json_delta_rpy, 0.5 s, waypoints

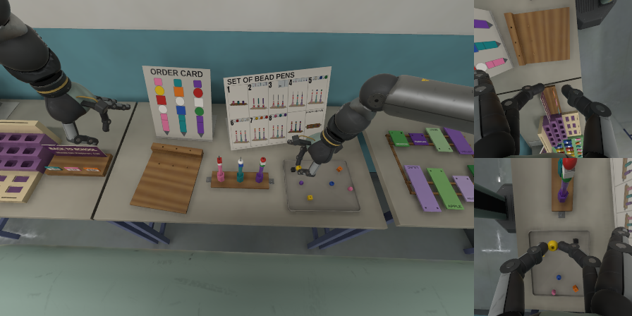R 458 -194 169, -5 29 -96, 100 8 -3, 14, tips 0 -17 145, 23 95 136, 0 15 147, -23 95 136. L 447 376 334, 0 -1 -100, -95 30 0, 27, tips 0 23 144, 23 -100 131, 0 -22 146, -23 -102 129. Base. Head 2 59. Camera 123 3 764, 52 2 -86, 4 -100 0

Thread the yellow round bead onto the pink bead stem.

{"right": {"position": {"x": 10.1, "y": 123.8, "z": 60.8}, "rotation": {"roll": 0.1, "pitch": -0.3, "yaw": 4.6}, "grip": 0.00, "thumb": {"thumb_x": 0.0, "thumb_y": 4.1, "thumb_z": -1.3}, "index": {"index_x": 0.0, "index_y": 2.0, "index_z": -1.1}, "middle": {"middle_x": 0.0, "middle_y": -6.0, "middle_z": -1.8}, "ring": {"ring_x": 0.0, "ring_y": 0.0, "ring_z": 0.2}}, "left": {"position": {"x": -0.1, "y": 0.2, "z": 0.2}, "grip": 0.22, "thumb": {"thumb_x": 0.0, "thumb_y": 0.1, "thumb_z": 0.0}, "index": {"index_x": 0.0, "index_y": -2.4, "index_z": -2.4}, "ring": {"ring_x": 0.0, "ring_y": -0.1, "ring_z": -0.1}}, "base": {"forward": 0.0, "left": 0.1, "turn_left": 0.0}}
